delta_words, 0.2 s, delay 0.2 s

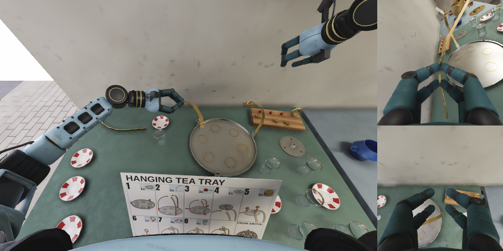R 331 226 452, 0 76 64, 100 0 0, 20, tips 19 -18 131, 19 18 131, -19 18 131, -19 -18 131. L -40 389 419, 90 34 26, 2 57 -82, 0, tips 19 7 130, 19 -7 130, -19 -7 130, -19 6 130. Base. Head 0 52. Camera 635, 0 79 61, 100 0 0

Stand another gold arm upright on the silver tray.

R right 0 close 1i500500500m500500500r500500500 L right 69 down 12 away 52 tipnear 10 ccw 26 tipright 25t500476485i500534473m500534474r500466473 B500500500
